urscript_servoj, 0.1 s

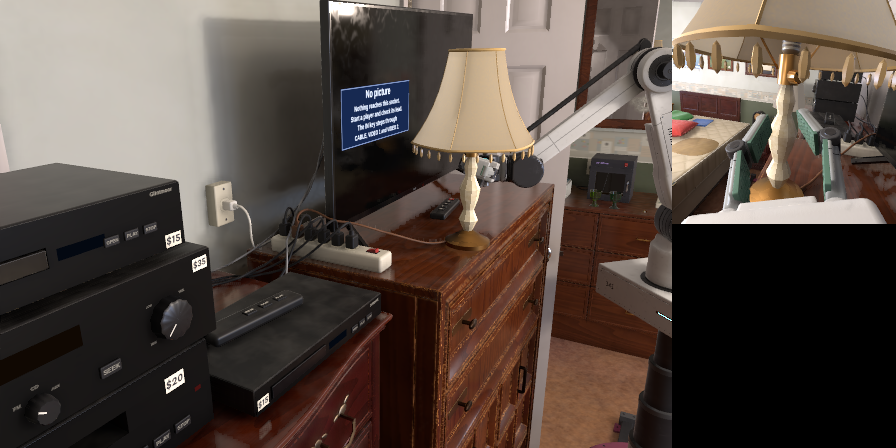R joints 17 19 129 103 73 -109, 712 39 1409, 55 81 21, 77 -59 26, 33. Torso joints 419. Base. Camera 1332 1247 1693, -21 -93 -30, -97 23 -2
servoj([0.2898, 0.3364, 2.2476, 1.7890, 1.2707, -1.9015])
rq_move(189)
set_torso([0.419])
set_base([0.000, 0.000, 0.0000])

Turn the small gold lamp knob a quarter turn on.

servoj([0.3007, 0.4484, 2.2329, 1.9075, 1.4389, -1.9903])
